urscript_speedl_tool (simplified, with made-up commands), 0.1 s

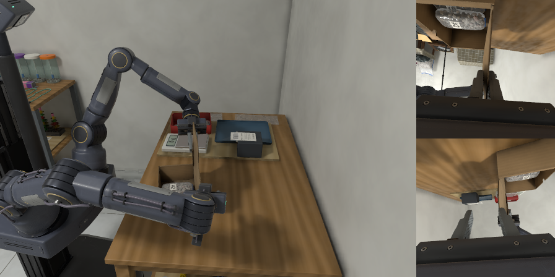R 1 567 691, 11 47 88, -99 0 12, 45. L -55 566 958, 9 47 -88, 100 0 10, 7. Base. Camera 741, 0 48 88, 100 0 0

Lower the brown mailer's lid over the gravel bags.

right: speedl(in_tool([-0.047, 0.010, 0.087, 0.00, 0.00, 0.00]), a=5)
right: rq_move(150)
left: speedl(in_tool([0.000, 0.000, 0.000, 0.00, 0.00, 0.00]), a=5)
left: rq_move(255)
set_base([0.000, 0.000, 0.00])
